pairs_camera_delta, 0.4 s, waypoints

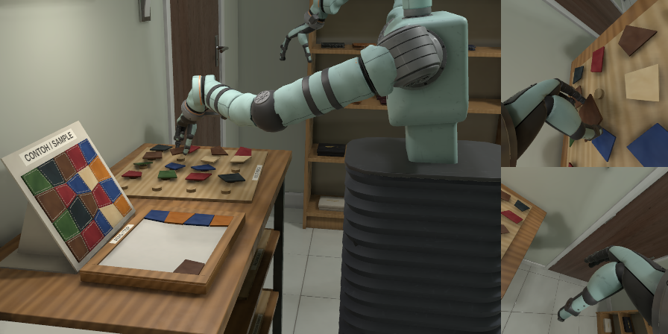R 141 -337 1759, 0 95 30, -81 -18 56, 81, tips 13 -10 103, 18 89 104, 3 90 105. L -191 -51 1573, -21 96 17, 48 26 -84, 29, tips 13 -11 104, 13 -69 106, 6 -36 57. Base. Camera 486, 0 -95 -30

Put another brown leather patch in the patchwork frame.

R: position x=+0 y=+0 z=-1 rotation rx=+0.1 ry=+0.0 rz=+0.0 | L: position x=-6 y=+17 z=-107 rotation rx=+2.0 ry=-8.8 rz=-7.9 grip=-15 thumb thumb_x=+1 thumb_y=-6 thumb_z=+0 index index_x=+0 index_y=+7 index_z=+0 middle middle_x=+0 middle_y=-1 middle_z=-3 | base forward=+0 left=+0 turn_left=+0.0
